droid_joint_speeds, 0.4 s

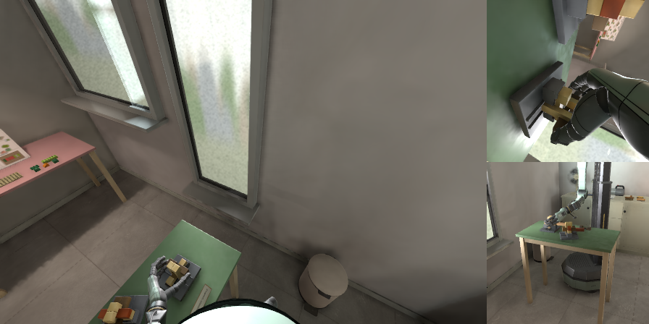R joints -68 -14 104 -61 -60 -5, 412 264 834, 78 -45 -43, 45 89 -12, 99, tips 20 2 150, 29 122 149, 5 118 150, -17 129 142. Torso joints 693. Base. Head -4 40. Camera 115 -5 1683, 76 -5 -64, -6 -100 0

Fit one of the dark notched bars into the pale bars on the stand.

[0.00, 0.00, -0.05, -0.02, 0.02, 0.04, 0.26, 0.003, -0.019, -0.002, 0.000, 0.000, 0.000, -0.001, 0.016, 0.000, 0.000, 0.006, -0.003, 0.000, 0.000, 0.000, 0.000, 0.00, 0.00]
